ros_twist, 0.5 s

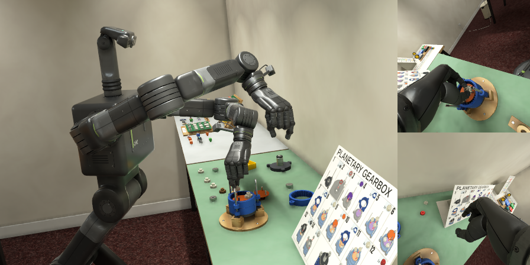R 577 -141 302, 0 0 -100, 83 -55 0, 20, tips 15 22 125, 15 71 126, 7 44 74, -10 40 66, -22 39 59. L 416 -65 121, 0 -4 -100, 21 98 -4, 1, tips 16 -36 124, 16 -60 125, 6 -45 64, -10 -43 57, -22 -41 52. Base. Camera 669 -1317 628, -26 93 -24, 96 24 -12

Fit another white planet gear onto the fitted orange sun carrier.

right_twist: {linear: {x: 0.000, y: 0.000, z: 0.000}, angular: {x: 0.00, y: 0.00, z: 0.00}}
right_gripper: {position: 0.020}
right_thumb: {thumb_x: 0.000, thumb_y: 0.000, thumb_z: 0.000}
right_index: {index_x: 0.000, index_y: 0.000, index_z: 0.000}
right_middle: {middle_x: 0.000, middle_y: 0.000, middle_z: 0.000}
right_ring: {ring_x: 0.000, ring_y: 0.000, ring_z: 0.000}
right_little: {little_x: 0.000, little_y: 0.000, little_z: 0.000}
left_twist: {linear: {x: 0.000, y: 0.001, z: -0.008}, angular: {x: -0.01, y: -0.01, z: 0.10}}
left_gripper: {position: 0.001}
left_thumb: {thumb_x: 0.000, thumb_y: 0.000, thumb_z: 0.000}
left_index: {index_x: 0.000, index_y: 0.000, index_z: 0.000}
left_middle: {middle_x: 0.000, middle_y: 0.000, middle_z: 0.000}
left_ring: {ring_x: 0.000, ring_y: 0.000, ring_z: 0.000}
left_little: {little_x: 0.000, little_y: 0.000, little_z: 0.000}
cmd_vel: {linear: {x: 0.000, y: 0.000}, angular: {z: 0.000}}
